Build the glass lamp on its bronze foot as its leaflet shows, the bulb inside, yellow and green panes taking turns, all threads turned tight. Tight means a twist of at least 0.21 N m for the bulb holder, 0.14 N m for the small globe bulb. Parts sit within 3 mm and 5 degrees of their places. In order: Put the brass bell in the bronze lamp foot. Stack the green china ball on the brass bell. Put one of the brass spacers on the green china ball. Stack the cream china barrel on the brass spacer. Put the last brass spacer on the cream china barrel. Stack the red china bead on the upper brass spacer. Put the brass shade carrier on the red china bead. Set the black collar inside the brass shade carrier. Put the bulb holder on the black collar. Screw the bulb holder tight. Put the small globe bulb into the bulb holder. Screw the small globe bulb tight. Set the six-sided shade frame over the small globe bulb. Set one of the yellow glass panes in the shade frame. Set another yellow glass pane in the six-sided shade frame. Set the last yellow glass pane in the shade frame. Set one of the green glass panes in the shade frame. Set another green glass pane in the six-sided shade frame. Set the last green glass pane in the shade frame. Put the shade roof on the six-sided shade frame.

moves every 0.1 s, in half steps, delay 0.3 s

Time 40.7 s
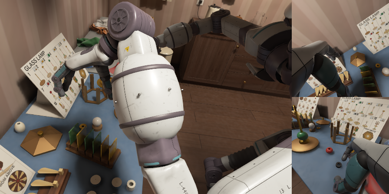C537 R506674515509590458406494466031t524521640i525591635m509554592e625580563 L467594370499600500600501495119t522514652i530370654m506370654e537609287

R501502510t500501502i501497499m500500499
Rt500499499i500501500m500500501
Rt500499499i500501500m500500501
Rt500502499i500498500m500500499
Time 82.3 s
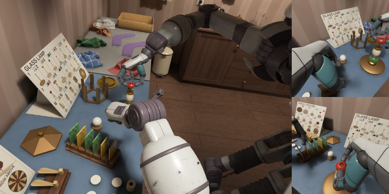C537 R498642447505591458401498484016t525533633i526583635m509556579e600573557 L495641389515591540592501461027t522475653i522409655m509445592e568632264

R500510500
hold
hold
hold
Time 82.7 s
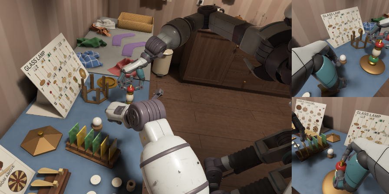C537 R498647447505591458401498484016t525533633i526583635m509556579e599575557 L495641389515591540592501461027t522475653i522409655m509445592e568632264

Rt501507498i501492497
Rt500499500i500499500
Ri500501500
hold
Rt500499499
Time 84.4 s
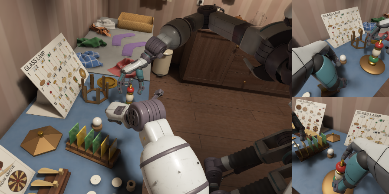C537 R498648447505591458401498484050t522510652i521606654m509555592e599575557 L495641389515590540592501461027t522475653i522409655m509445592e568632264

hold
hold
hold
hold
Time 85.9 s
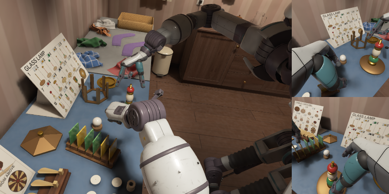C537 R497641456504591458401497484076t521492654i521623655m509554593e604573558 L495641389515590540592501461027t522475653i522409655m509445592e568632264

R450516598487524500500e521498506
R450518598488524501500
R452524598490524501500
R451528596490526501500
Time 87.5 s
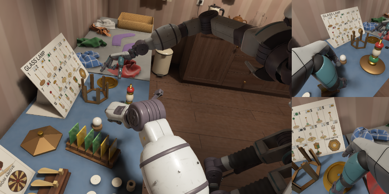C537 R465670519472575440410501544076t521492654i521623655m509554593e606582559 L495641389515591540592501461027t522475653i522409655m509445592e568632264

hold
R493516492
R488532481
R489542476
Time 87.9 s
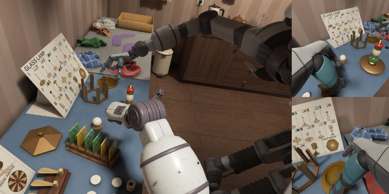C537 R464671520470574440411500545076t521492654i521623655m509554593e605583558 L495641389515590540592501461027t522475653i522409655m509445592e568632264

R490542482e474512489
R495536489e476508490
R497530497e483508492
R499518502500500500500e494508495
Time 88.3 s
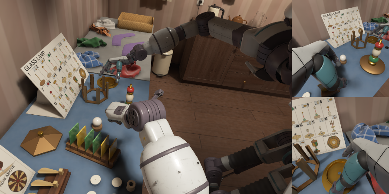C537 R462677516470575440411501545076t521492654i521623655m509554593e602585557 L495641389515591540592501461027t522475653i522409655m509445592e568632264

Re499508498
R500506500t499504501i500496501m500500499
Rt499508502i500492502m500499496
Rt499510502i500490502
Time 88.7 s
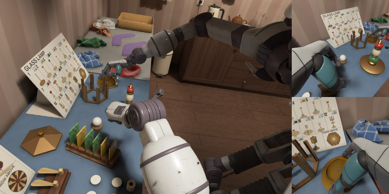C537 R462682515470574440411500545076t522492654i522623655m509554593e599586555 L496641389515591540592501461027t522475653i522409655m509445592e568632264

Rt499518503i500483503m500500496
Rt499526502i501474502m500500496
Rt499525502i501474502m500500496
Rm500500496
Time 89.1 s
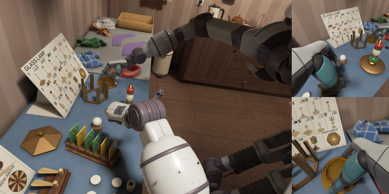C537 R462682515470574440411500545067t523498655i522617656m509554589e599587555 L496641389515590540592501461027t522475653i522409655m509445592e568632264

Rm500500496
Rm500500496
Rm500500497
Rt498522502i500477502m500501497
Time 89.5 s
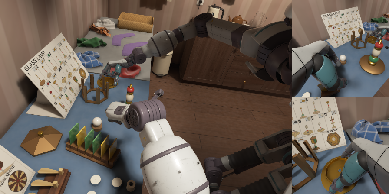C537 R462682515470574440411500545065t524499655i523616657m509554584e599587555 L496641389515590540592501461027t522475653i522409655m509445592e568632264

Rt498514501i500484502
Rt498510501i500489502m500502498
Rt498507501i500492501
Rt498504501i499495501
Rt498501500i499497500
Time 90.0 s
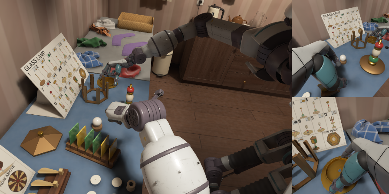C537 R462682515470574440411500545066t524499655i522616657m509555579e599587555 L496641389515590540592501461027t522475653i522409655m509445592e568632264

Rt498500500i499499500
Rt498501500i499498500
R501504498t498502500i499499500
R501500498t498503500
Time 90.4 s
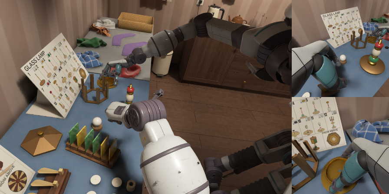C537 R462681515470574440411500545067t523499655i522616657m509556578e599587555 L496641389515590540592501461027t522475653i522409655m509445592e568632264

R500498500499498498500
R500500500499494498500t498502500i499501500
R500500500500490500500t499500500i500502499m500500501e508522500
R500502500500488500500t500499500i500504499m500499502e510532499
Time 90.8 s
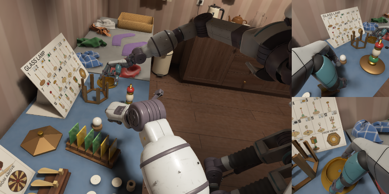C537 R461681515470574440411500545067t523498655i522615657m509556578e599587555 L495641389515590540592501461027t522475653i522409655m509445592e568632264

R500500500500488500500t499497499i500503499m500499503
R499500498500488500500t499497499i500504499m500499504
R498502501500488500500t499497499m500499505
R498504501i500503500m500499505
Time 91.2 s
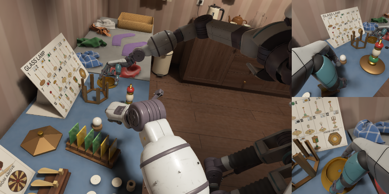C537 R461681516473574439408501540069t522497655i522617656m509556579e600590555 L495641389515590540592501461027t522475653i522409655m509445592e568632264

R500508500m500500505
R501508502t499499500m500500504
Rm500500503
Rt499499500m500500502
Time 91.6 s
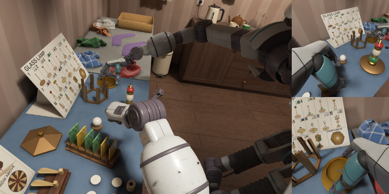C537 R461681515478575437406501533073t522495654i522622655m509554585e601596555 L495641389515590540592501461027t522475653i522409655m509445592e568632264

hold
Rt498501500i499500500
Rt498507501i499493501m500500498
Rt499517502i500483502m500500497
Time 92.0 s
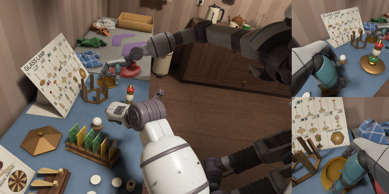C537 R461682515478574437406500533073t523494654i522621656m509554590e601596554 L495641389515590540592501461027t522475653i522409655m509445592e568632264

Rt499528502i500472502m500500496
Rt499528501i501472501m500500496
Rm500500496
Rm500500496
Rm500500496
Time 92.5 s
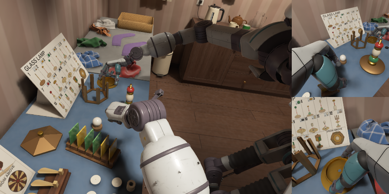C537 R461682515478574437406500533067t523498655i522617656m509554586e601596554 L496641389515590540592501461027t522475653i522409655m509445592e568632264

hold
Rm500501498
Rt499525501i501475501m500501498
Rt499511501i500489501m500501500
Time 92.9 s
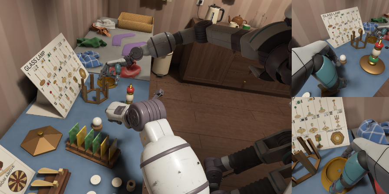C537 R461682515478574437406500533067t524498655i523617656m509554581e601596554 L496641389515590540592501461027t522475653i522409655m509445592e568632264

Rt500499500i500501500m500499501
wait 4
R501506498
Re508520498
Rt499499500
Ri499500500e512534497
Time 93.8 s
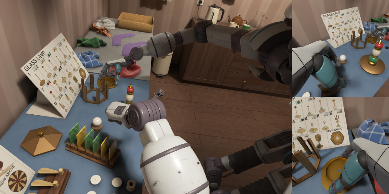C537 R461682516478574437406500533068t524498655i523617656m509554580e601596555 L496641389515590540592501461027t522475653i522409655m509445592e568632264

Rt498499500e513534496
Re511538495
Re511532495
Re510534493
